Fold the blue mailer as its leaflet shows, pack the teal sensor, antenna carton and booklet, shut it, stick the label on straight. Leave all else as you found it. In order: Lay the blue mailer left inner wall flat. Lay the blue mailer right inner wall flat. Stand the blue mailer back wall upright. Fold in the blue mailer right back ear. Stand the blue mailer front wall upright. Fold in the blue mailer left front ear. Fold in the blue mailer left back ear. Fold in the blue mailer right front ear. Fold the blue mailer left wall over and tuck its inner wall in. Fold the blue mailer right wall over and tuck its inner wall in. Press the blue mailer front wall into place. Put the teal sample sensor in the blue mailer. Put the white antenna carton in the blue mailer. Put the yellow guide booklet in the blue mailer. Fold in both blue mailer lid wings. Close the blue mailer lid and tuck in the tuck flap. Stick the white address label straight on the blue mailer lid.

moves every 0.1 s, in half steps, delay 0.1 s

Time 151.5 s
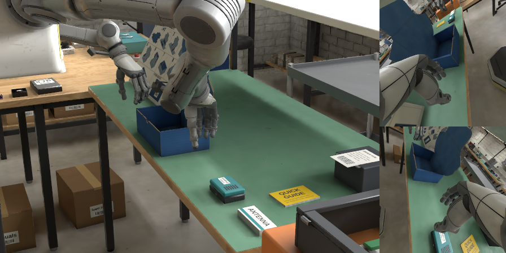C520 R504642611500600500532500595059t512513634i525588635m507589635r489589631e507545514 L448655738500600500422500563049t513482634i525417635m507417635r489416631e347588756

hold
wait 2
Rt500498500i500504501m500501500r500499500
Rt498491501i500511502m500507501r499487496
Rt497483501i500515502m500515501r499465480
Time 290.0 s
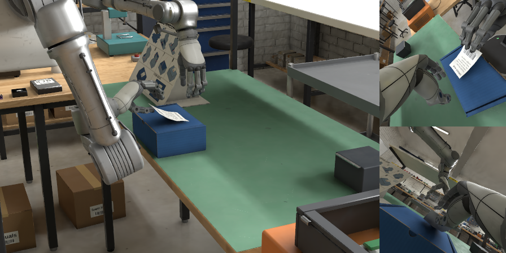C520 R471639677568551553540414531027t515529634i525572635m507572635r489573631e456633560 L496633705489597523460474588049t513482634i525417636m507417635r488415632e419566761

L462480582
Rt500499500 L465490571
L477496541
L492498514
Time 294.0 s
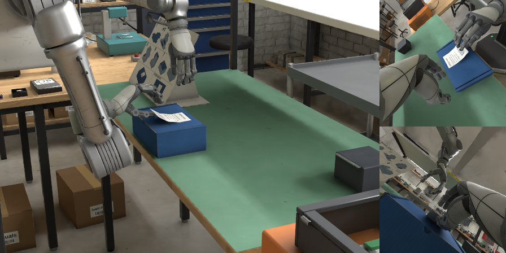C520 R471645683576552539540415534027t515529634i525572635m507572635r489573631e449635571 L489631718489597523460474588049t513482634i525417636m507417635r488415632e409561765

L505512398
R500498496 L503520399
L498526422
L491530448
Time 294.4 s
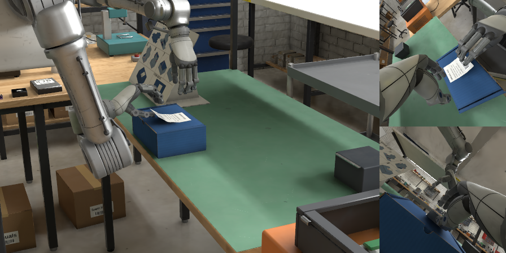C520 R471645683576552540540415534028t515529634i525572635m507572635r489573631e449635571 L490634700489597524460474588049t513482634i525417636m507417635r488415632e416566762

L487540471
L485552484
L486556492
L492548495
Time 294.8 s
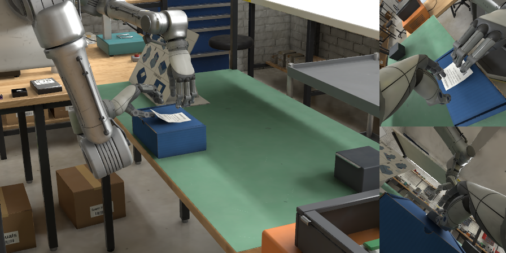C520 R471645683576552539540415534028t515528634i525572635m507572635r489573631e449635571 L488644695489597523460474588049t513482634i525417636m507417635r488415632e418574759

L495536498
L497526499
Rt500501499 L497516499
L497514499
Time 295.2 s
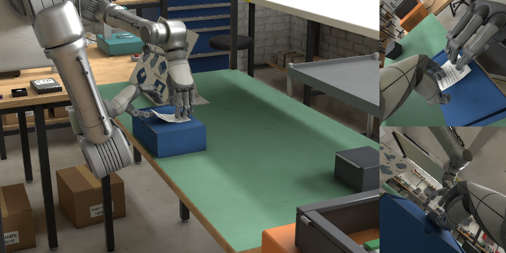C520 R471645683576552540540415534028t515528634i525572635m507572635r489573631e449635571 L487650695490597523460475588048t513482634i525418635m507418635r488415632e416578757

hold
Li500496501m500498501
L497504503m500497501
L497494503i500494501m500496501
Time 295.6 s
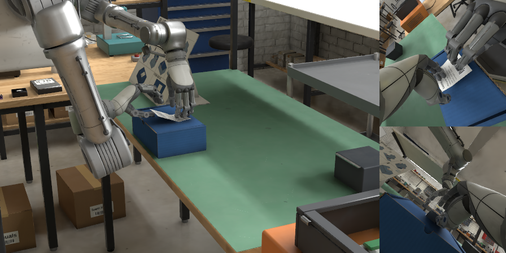C520 R471645683576552540540415534027t515529634i525572635m507572635r489573631e449635571 L488650694490597522460476589047t513482634i525420635m507419635r488415632e416579757

Rt500500501 L491488499
L482486492503498501500i501496500m499498501
L477490489i500501500m500501500
L479496489
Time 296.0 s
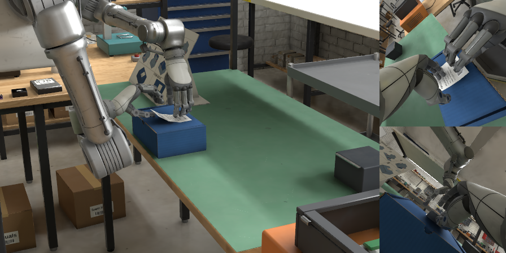C520 R471645683576552540540415534027t515529634i525572635m507572635r489573631e449635571 L485648694489597523460475588051t513482634i525414636m506415636r488415632e415578758

L486506492i500502500
L494518496
L499520498
L497516499
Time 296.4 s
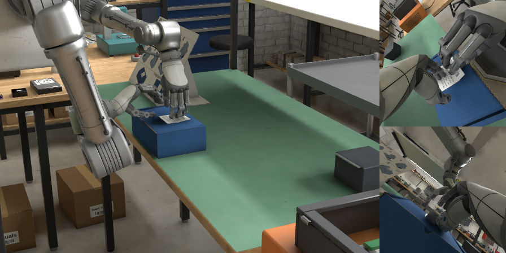C520 R471645683576552539540415534029t515527635i525572635m507572635r489573631e449635571 L483650693489597523460475588049t513482634i525418635m507417635r488415632e414579758

L496516501
Rt501503499
Rt501504499 Li500495501m500497501
hold
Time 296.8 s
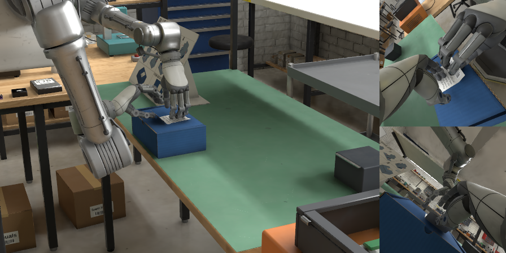C520 R471645683576551540540415534030t515526635i525572635m507572635r489573631e449635571 L484650692490597522460476588047t513482634i525420635m507419634r488415632e414579758

Rt501505499 Li500494501m500496501
Li500493501
Lm500495502
Li500492501m500495502
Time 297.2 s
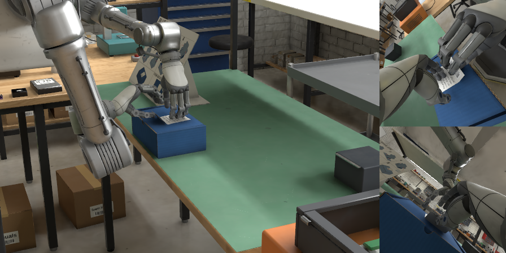C520 R471645683576551540540415534029t515527635i525572635m507572635r489573631e449635571 L483650692490597522460476588047t513482634i525420635m506418634r488415632e414579758

Rt501505498 Li500491501m500494502
R497500497
R494502496 Li500490501m500494502
R493504494 Lm500494502
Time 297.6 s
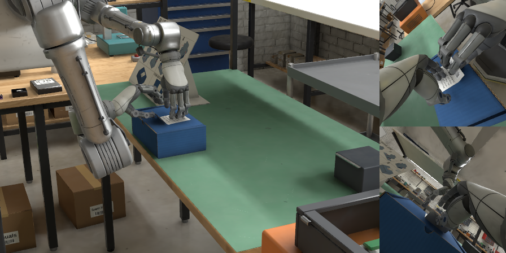C520 R471645683576551540540415534028t515528634i525572635m507572635r489573631e449635571 L483650693490597522460476588047t513482634i525419635m506418635r488415632e413579758

R492502495 Li500490501m500493502
R492500495t501504500 Li500489501
R492498495 Li500489502
R492498495 Lm500493503
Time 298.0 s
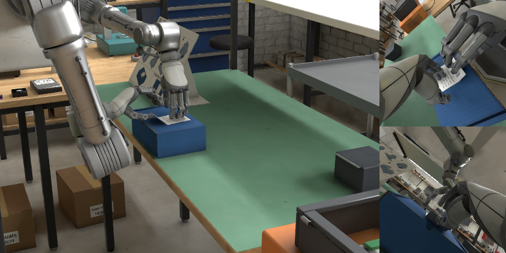C520 R470646682576551540540415534026t515531634i525572635m507572635r489573631e448635571 L483650693490597522460476588048t513482634i525418635m506417635r488415632e413579758

R492498495t500500501 Li500488502
R494500496t499497500 Li500488501m501493502
hold
Rt500498500 Li500487500
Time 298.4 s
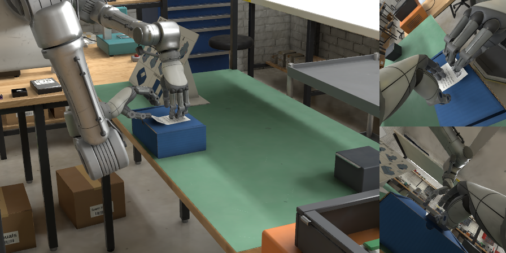C520 R468646682576552540540415534026t515530634i525572635m507572635r489573631e447635570 L483650693490597522460476588048t513482634i524418636m506417635r488415632e413579758

hold
hold
R501498497 Li500486500
R498494494t500498500i500502500m500502500r500502500 L498512501
R479476478t500497500i500503500m500503500r500503500e497502486 L498498501m501493502e509490501
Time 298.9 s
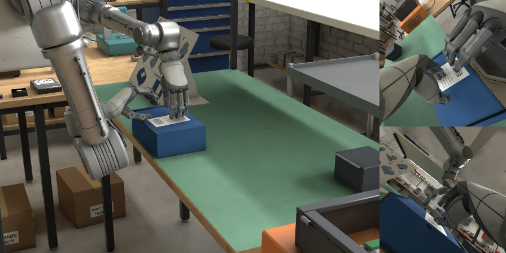C520 R468646681576552540540415534028t515529634i525573635m507573635r489573631e447635570 L483650693490597522460476588049t513482634i524417635m506416635r488415632e413579758

R459458460t500498500i500502500m500502500r500502500e489504472 L495482498m501493502
R468450444501504504500t499496500i500504500m500504500r500504500e487504460 L474480486i501491500
R491450431500506506500t500499500i500502500m500501500r500501500 L451486478i500505500m500501500
R517450404502510510500t499496500i500505500m500504500r500504500 L437494474i500510500m499505499
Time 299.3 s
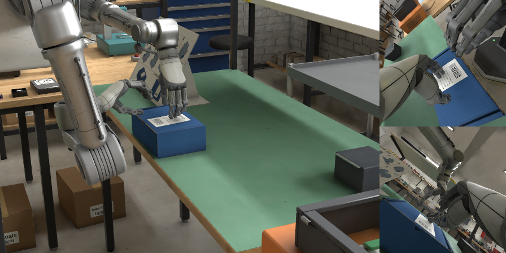C520 R463638673575553539542416534034t514525634i525576635m507576635r489577631e446636565 L480648692489597523460475588059t513482634i525404636m507410637r488415632e413577759

R534452379500512513500t500499500i500501500m500501500r500501500e509488398 L441500475i500511500m499506498
R544456360501514515500t499495500i500504500m500504500r500504500e513478382 L463508482
R548460354501514515500t500499500i500501500m500501500r500501500e511470376 L486516492m500502499
R540470372503514514500t499496500i500504500m500504500r500504500e504468392 L499520498
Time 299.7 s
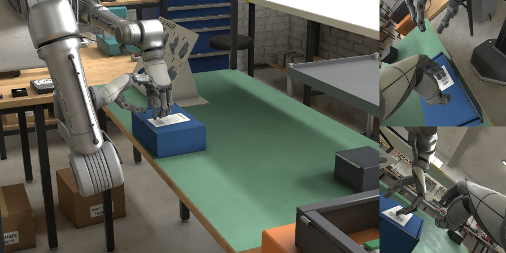C520 R470629648572561533553421530041t514522634i525580635m507579635r489580631e447634545 L470648688489597523460474588050t513482634i525416636m506416635r488415632e407579760

R529478400502514512500t500499500i500501500m500501500r500501500e498472420 L499520498
R516488441501512508500t499496500i500504500m500504500r500504500 L497512499
R505496474500508504500t500499500i500501500m500501500r500501500 L496506501
Rt499496500i500504500m500504500r500504500 L497492503
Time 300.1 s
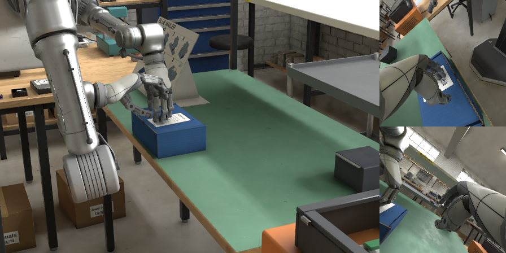C520 R475625630569567529562426525048t513519634i525583635m507583635r489583631e447628527 L471651687490597523460475588049t513482634i524418635m507417635r488415632e407581759

Rt500499500i500501500m500501500r500501500 L499478498i500498500m500499501
Rt499496500i500504500m500504500r500504500 L509476479i500499500
Rt500499500i500501500m500501500r500501500 L518488461
R499500496t499496500i500504500m500504500r500504500 L513504467
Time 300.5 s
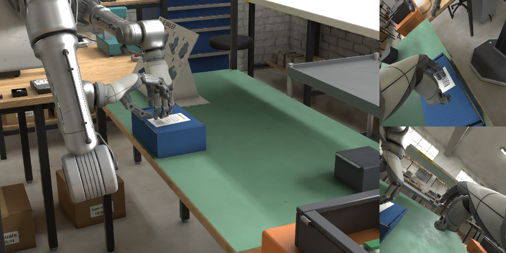C520 R475625631569567528562426525054t513516634i525586635m507586635r489586631e446629527 L473648684489597523460474588050t513482634i525416635m507416636r488415632e411581758

Rt500499500i500501500m500501500r500501500 L505514485
Rt499496500i500504500m500504500r500504500 L499520498
Rt500499500i500501500m500501500r500501500 L497520499
Rt499495500i500504500m500504500r500504500 L497512499
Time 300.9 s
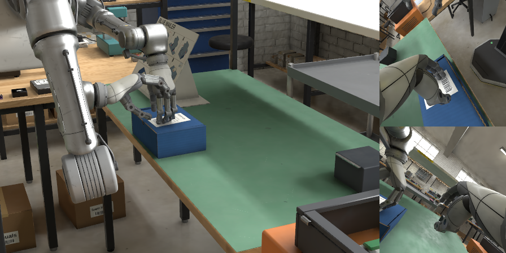C520 R475625630569567528562425525059t512513634i525589635m507589635r489589631e446628527 L474650682489597523460475588049t513482634i525417635m506417635r488415632e412583756

Rt499493500i500506500m500506500r500507500 Lm500499500
Rt498490499i500509500m500510500r500510500
Rt498489499i500511500m500511500r500511500
Rm500509500r500508500 Lm500497501
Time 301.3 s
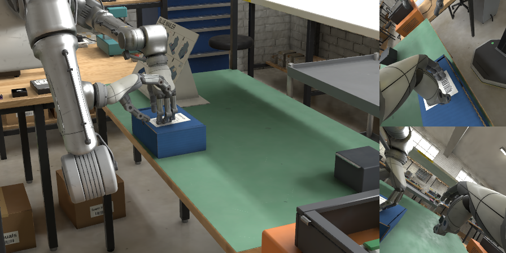C520 R475625630569567528562425525078t511504634i525598636m507598635r489599631e446628527 L474651682490597522460475588048t513482634i524418635m506418635r488415632e412583757

Rt499495500m500505500 Li501497501
Lm500496501
L496506501
Rt500498500i500503500m500502500r500503500 L496492501i501496501
Rt500499500i500502500r500502500 L501478504m500496501
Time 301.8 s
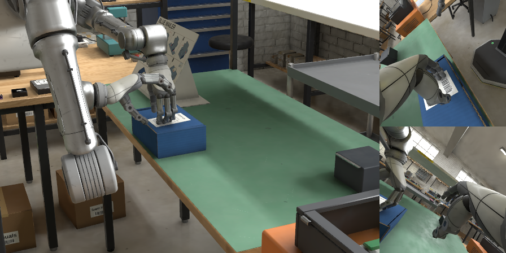C520 R475625630569567528562426525089t510499634i525603636m507604635r489604631e446628527 L473650682489597523460475588050t513482634i525416636m506416635r488415632e411583757

R497498499t499496500i500505500m500505500r500505500 L533476513m500498500
Rt500499500i500501500m500501500r500501500 L565486525i500501500m500501500
Rt499497500i499503500m500503500r500503500 L583496533m500502500
L580500532i499502499m500502500
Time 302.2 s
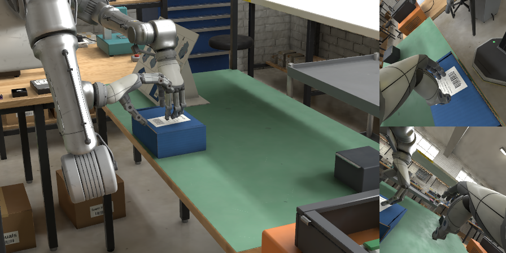C520 R475625630569567528562425525095t510496634i525607636m507607635r489607631e446629527 L485648687489597523460474588051t513482634i525415636m506415636r488415632e418579756

L550506520
Rt500499500 L519512506
L497518499
L496518500
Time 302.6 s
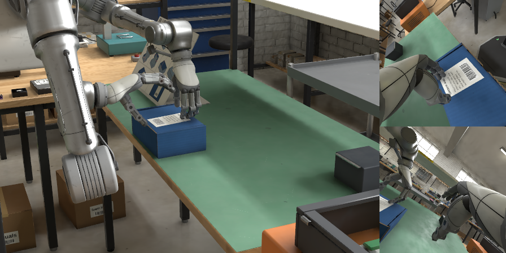C520 R475625630569567528562425525099t509494634i524609636m507608635r489609631e446629527 L492650690489597523460474588049t513482634i525416635m506416635r488415632e422579754

L496514500
L496510501
L496496501i501498501
L494482507m501497501
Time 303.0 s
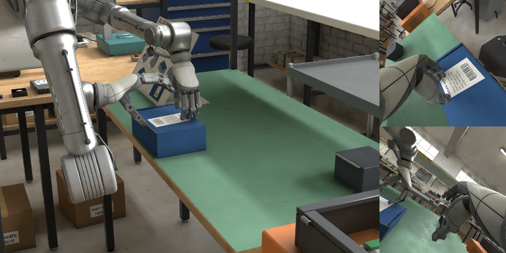C520 R475625630569567528562426525099t509493634i524609636m507608635r489609631e446628527 L492650690490597523460475588048t513482634i525417635m506417635r488415632e421579754

L488480524i501498501
L480486544i499500500
L473494553i500501500
L475498552m499501500
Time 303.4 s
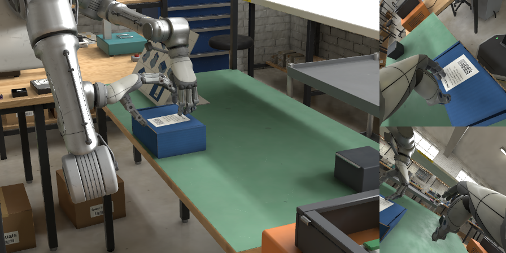C520 R475625630569567528562425525099t509493634i524609636m507608635r489609631e446629527 L488647697489597523460474588050t513482634i525416636m507416636r488415632e416576758

L485506533
L494516513
L499522498
L499520496
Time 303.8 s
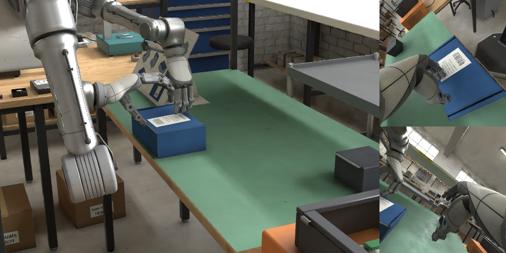C520 R475625630569567528562426525099t509493634i524609636m507608635r489609631e446628527 L486650702489597523460474588049t513482634i525417636m506417636r488415632e413575760

L497514499
L496510501i499496501m501497501
L497494503m501496501
L492480501i500494501m501495501
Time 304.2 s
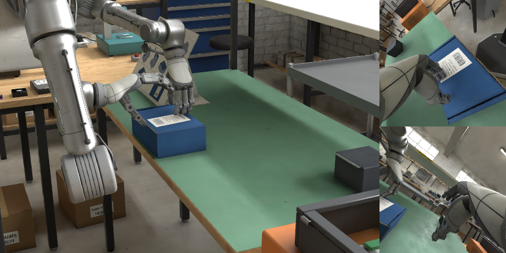C520 R475625630569567528562425525099t509493634i524609636m507608635r489609631e446628527 L486650701490597523460475588048t513482634i524418635m506418635r488415632e413575760

L465480487
L431486470i500500499m500500499
L411494463m500501500
L415498466i500502500
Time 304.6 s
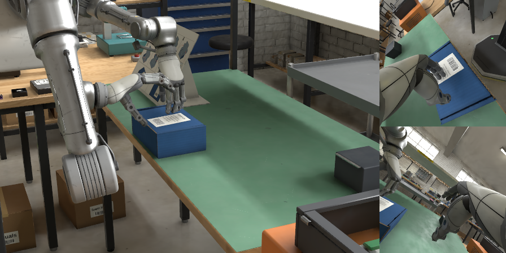C520 R475625630569567528562426525099t509493634i524609636m507608635r489609631e446629527 L478647698489597523460474588051t513482634i525415635m507415635r488415632e409575761

L447508479m500501500
L479518491
L499522496
L501520497
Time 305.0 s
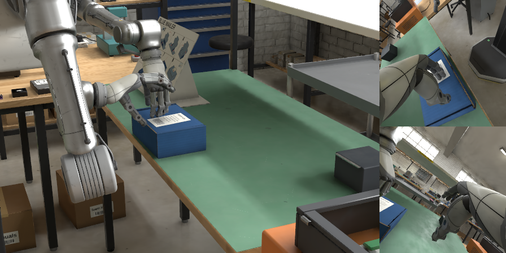C520 R475625630569567528562426525099t509493634i524609636m507608635r489609631e446628527 L469650694489597523460474588049t513482634i525417636m507416635r488415632e402577762

hold
L496506501i500497500
L497490503m500498501
L497468503t500501500i501495500m500497501
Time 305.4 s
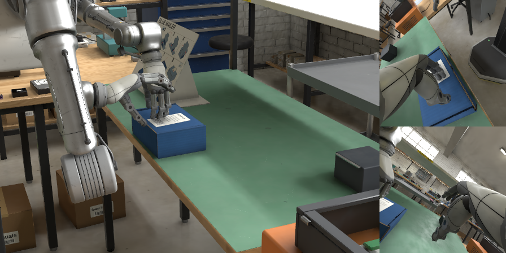C520 R475625630569567528562426525099t509493634i524609636m507608635r489609631e446628527 L468650694489597523460475588049t513482634i525417635m507417635r488415632e402578762

L500436500i500498500
L499416498497498499500t500502500i500499500r500499500
L498418511489490493500t499504500i500497500m500496500r500496500
L497428533483482489500t500502500i500499500m500499500r500498500
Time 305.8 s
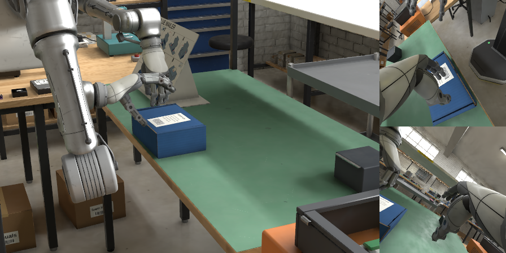C520 R475625630569567528562425525099t509493634i524609636m507608635r489609631e446628527 L469638695490597521458476588052t513483634i525415635m507415636r488415632e402572764

L491438567479478489500t499504500i500496500m500496500r500495500
L487442597479478489500t500501500i500499500m500499500r500499500
L482450618479480489500t499504500i500496500m500496500r500496500
L480460618483482489500t499507500i500494500m500494500r500494500
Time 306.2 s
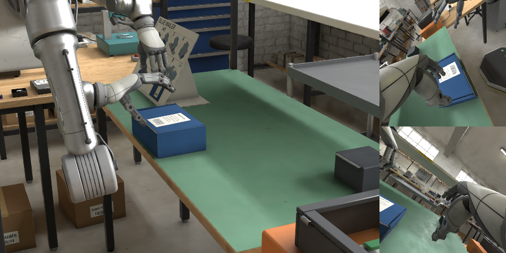C520 R475625630569567528562425525099t509493634i524609636m507608635r489609631e446628527 L467625709496600506445493583059t512487634i525412635m507411636r488411632e386557770

L488476577t499507500i500493500m500493500r500493500
L496490529497496499500t499505500
hold
hold
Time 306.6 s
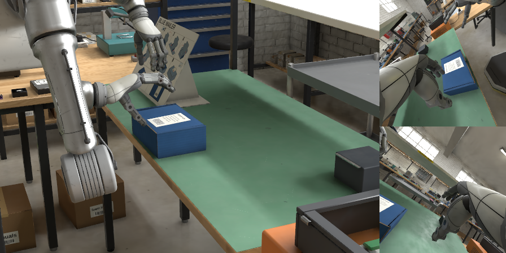C520 R475625630569567528562425525099t509493634i524609636m507608635r489609631e446628527 L465621722500600500439500579073t511493634i525405635m507405636r488404632e373545771

hold
hold
hold
R497500499 L497500497
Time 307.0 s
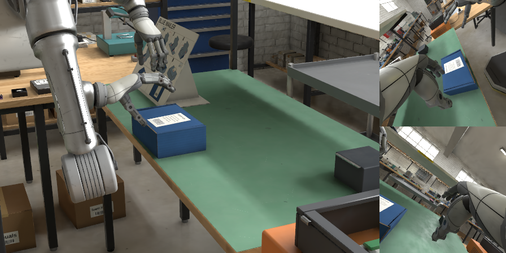C520 R475625630569567528562425525099t509493634i524609636m507608635r489609631e446628527 L465621722500600500439500579074t511494634i525404635m507404636r488404632e373544771

R497500499
hold
hold
hold
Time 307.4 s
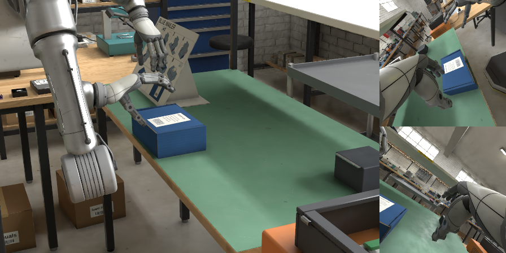C520 R475625631569567528562426525099t509493634i524609636m507608635r489609631e446629527 L465622722500600500439500579074t511494634i525404635m507404636r488404632e373545771

hold
hold
hold
hold
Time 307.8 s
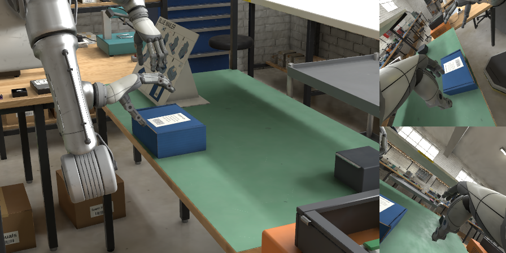C520 R475625631569567528562426525099t509493634i524609636m507608635r489609631e446629527 L465622722500600500439500579074t511494634i525404635m507404636r488404632e373545771

hold
hold
hold
hold
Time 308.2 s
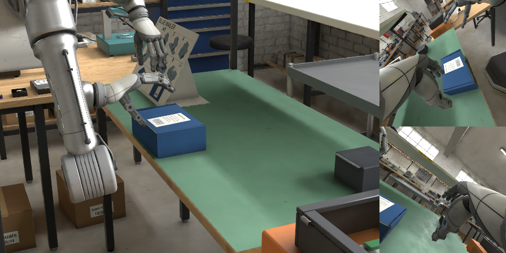C520 R475625631569567528562426525099t509493634i524609636m507608635r489609631e446629527 L465622722500600500439500579074t511494634i525404635m507404636r488404632e373545771

done
